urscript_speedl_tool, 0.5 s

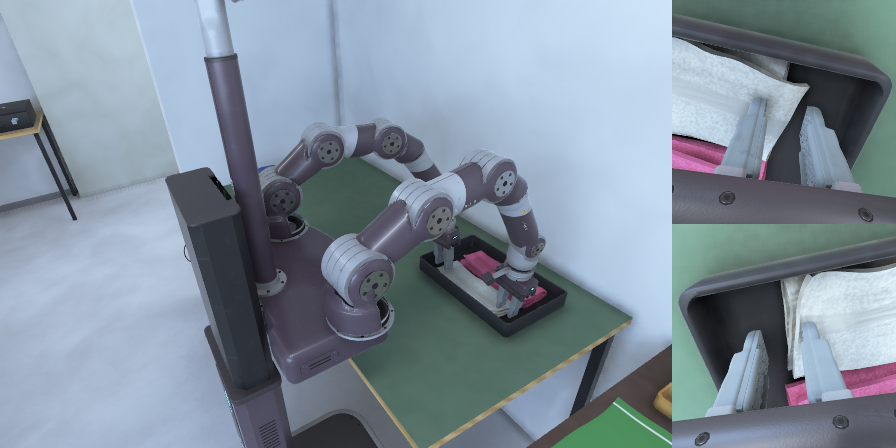R 397 808 848, -5 100 7, -48 -9 87, 30. L 276 807 1063, 6 100 -7, -49 9 87, 30. Base. Camera 1629, -4 52 85, 100 7 0

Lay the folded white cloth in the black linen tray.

speedl(in_tool([0.002, -0.001, -0.054, 0.06, 0.00, 0.00]), a=5) # right
rq_move(175) # right
speedl(in_tool([0.001, 0.002, -0.055, -0.06, 0.00, 0.00]), a=5) # left
rq_move(174) # left
set_base([0.000, 0.000, 0.000])
